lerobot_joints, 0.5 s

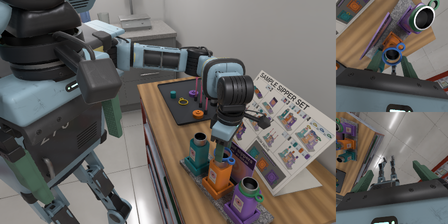R joints 130 37 -74 101 -63 115 -107, 395 -174 458, 0 0 -100, 0 -100 0, 110. L joints 95 35 -74 95 82 -101 51, 505 182 195, -1 1 -100, -11 -99 -1, 53. Torso joints 480. Base. Camera 587 -290 658, -40 71 -57, 88 48 -2
{"right_j1.pos": 130.2, "right_j2.pos": 36.6, "right_j3.pos": -73.5, "right_j4.pos": 100.8, "right_j5.pos": -63.0, "right_j6.pos": 114.9, "right_j7.pos": -107.0, "right_grip.pos": 100, "left_j1.pos": 95.5, "left_j2.pos": 35.1, "left_j3.pos": -74.5, "left_j4.pos": 94.6, "left_j5.pos": 82.0, "left_j6.pos": -100.7, "left_j7.pos": 51.3, "left_grip.pos": 48, "t1.pos": 480.0, "forward.pos": 0.0, "left.pos": 0.0, "turn_left.pos": 0.0}

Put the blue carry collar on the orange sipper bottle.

{"right_j1.pos": 130.2, "right_j2.pos": 36.6, "right_j3.pos": -73.5, "right_j4.pos": 100.8, "right_j5.pos": -63.1, "right_j6.pos": 114.9, "right_j7.pos": -107.0, "right_grip.pos": 100, "left_j1.pos": 94.2, "left_j2.pos": 35.0, "left_j3.pos": -75.0, "left_j4.pos": 94.3, "left_j5.pos": 80.8, "left_j6.pos": -99.5, "left_j7.pos": 51.0, "left_grip.pos": 39, "t1.pos": 480.0, "forward.pos": -0.1, "left.pos": 0.1, "turn_left.pos": 0.0}
